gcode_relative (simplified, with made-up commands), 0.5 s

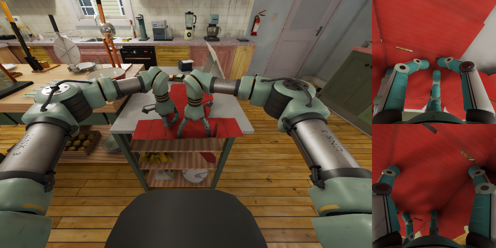R 546 -36 854, 0 0 -100, -100 -4 0, 142, tips 0 -81 146, 70 41 147, -71 41 147. L 587 86 857, 7 -10 -99, 64 77 -3, 22, tips 0 18 145, 12 -14 144, -21 -5 145. Base. Head 0 42. Camera 105 0 1285, 74 0 -67, 0 -100 0

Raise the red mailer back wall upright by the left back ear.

T1 G91 G1 X0.0 Y0.0 Z0.0 A0.0 B0.0 C0.0 S131.7
T1 M100 (thumb) 0.0 -0.5 1.1
T1 M100 (index) 0.5 -1.1 0.3
T1 M100 (middle) 1.3 -1.0 0.1
T2 G91 G1 X-4.7 Y12.9 Z15.9 A-0.4 B-5.3 C-10.6 S38.6
T2 M100 (thumb) 0.0 2.7 0.4
T2 M100 (index) 4.2 3.9 -0.1
T2 M100 (middle) 2.3 -4.6 0.5
